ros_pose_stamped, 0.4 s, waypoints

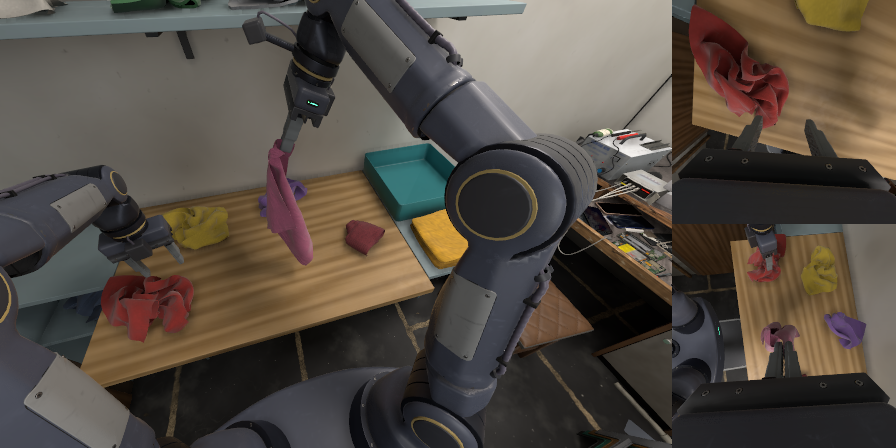R 473 -50 1193, 12 41 -90, 99 -6 10, 2. L 467 277 940, 0 0 -100, 25 -97 0, 60. Base. Camera 49 -22 1422, 65 -19 -73, -28 -96 0
right_pose: {position: {x: 0.4728, y: -0.0501, z: 1.1933}, orientation: {x: -0.703, y: -0.676, z: -0.189, w: 0.111}}
right_gripper: {position: 0.0021}
left_pose: {position: {x: 0.4671, y: 0.2766, z: 0.9403}, orientation: {x: 0.992, y: 0.123, z: -0.001, w: 0.000}}
left_gripper: {position: 0.0604}
base: {forward: 0.0000, left: 0.0000, turn_left: 0.000}

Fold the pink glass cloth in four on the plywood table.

right_pose: {position: {x: 0.4728, y: -0.0503, z: 1.1926}, orientation: {x: -0.703, y: -0.676, z: -0.190, w: 0.110}}
right_gripper: {position: 0.0009}
left_pose: {position: {x: 0.4669, y: 0.2764, z: 0.9397}, orientation: {x: 0.992, y: 0.123, z: -0.001, w: 0.001}}
base: {forward: 0.0001, left: -0.0001, turn_left: 0.000}
